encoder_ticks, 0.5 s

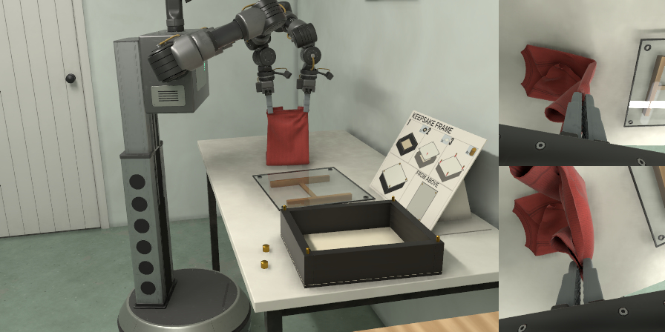R joints 114 -18 -104 101 -69 15 25, 383 98 223, 9 -4 -100, 6 -100 4, 6. L joints 110 13 -113 94 -68 23 -6, 524 106 224, -9 -4 -100, 6 -100 4, 4. Torso joints 769. Base. Camera 480 -1988 639, -9 95 -29, 100 8 -4
3344,1840,864,3194,1264,2216,2337,6,3299,2198,758,3119,1271,2313,1977,4,769,0,0,2048

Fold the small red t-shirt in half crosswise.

3342,1848,864,3202,1263,2213,2347,7,3297,2186,758,3106,1271,2316,1973,2,769,0,0,2060
